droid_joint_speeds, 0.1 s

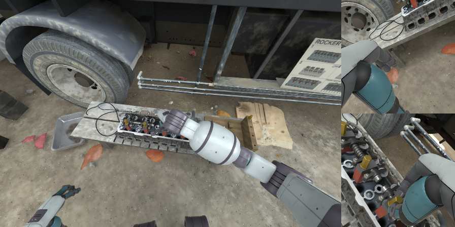R joints 59 29 -52 116 9 -78 45, 631 -10 521, 0 -1 -100, 97 23 0, 5, tips 26 42 152, 24 78 154, 9 56 87. L joints -28 31 25 135 30 -37 10, 282 423 493, 0 0 -100, -100 0 0, 119, tips 21 13 152, 30 -130 154, 6 -130 154. Torso joints 253. Base. Head -6 55. Camera 258 -7 1188, 57 -6 -82, -10 -100 0

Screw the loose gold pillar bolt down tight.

[0.00, 0.00, 0.00, 0.00, 0.00, 0.00, 0.00, 0.95, -0.064, 0.019, -0.004, 0.057, -0.021, -0.004, 0.000, 0.000, 0.000, 0.00, 0.00, 0.00, 0.00, 0.00, 0.00, 0.00, 0.00, 0.000, 0.000, 0.000, 0.000, 0.000, 0.000, 0.000, 0.000, 0.000, 0.000, 0.000, 0.000, 0.00, 0.00, 0.00]
